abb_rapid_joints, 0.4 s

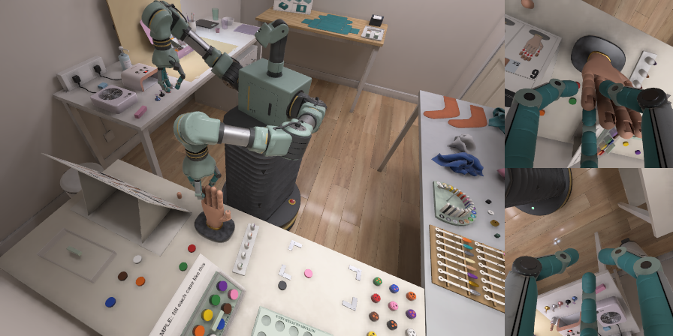R joints 149 46 -114 104 -91 125 -127, 375 -252 322, 0 1 -100, 74 -67 -1, 28, tips 0 -22 147, 19 11 147, -19 11 146. L joints 109 20 -90 64 -125 131 155, 590 147 211, 1 2 -100, -92 38 0, 30, tips 0 22 146, 19 -12 146, -20 -11 147. Torso joints 215. Base. Camera 891 552 844, -55 -40 -73, -63 77 6
T_ROB_R: MoveAbsJ [148.5,45.5,-113.9,104.4,-91.2,125.0,-127.4], vmax, fine, tool0;
T_ROB_R: g_MoveTo 27.7;
T_ROB_R: Set_thumb [0.0,-22.2,146.9];
T_ROB_R: Set_index [18.7,10.7,146.7];
T_ROB_R: Set_middle [-18.8,11.0,146.3];
T_ROB_L: MoveAbsJ [109.3,20.0,-90.2,63.7,-125.4,131.2,154.7], vmax, fine, tool0;
T_ROB_L: g_MoveTo 29.7;
T_ROB_L: Set_thumb [0.0,22.5,146.3];
T_ROB_L: Set_index [19.5,-11.6,146.1];
T_ROB_L: Set_middle [-20.5,-11.2,146.5];
Set_torso [215.0];
Set_base [0.0,0.0,0.0];

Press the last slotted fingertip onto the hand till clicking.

T_ROB_R: g_MoveTo 28.0;
T_ROB_R: Set_index [19.0,10.7,146.8];
T_ROB_R: Set_middle [-19.1,11.1,146.5];
T_ROB_L: MoveAbsJ [113.7,17.3,-92.4,58.3,-124.2,134.3,149.6], vmax, fine, tool0;
T_ROB_L: g_MoveTo 24.9;
T_ROB_L: Set_thumb [0.0,19.2,145.3];
T_ROB_L: Set_index [16.2,-8.9,145.0];
T_ROB_L: Set_middle [-15.8,-9.0,144.9];
Set_base [0.1,0.1,0.0];
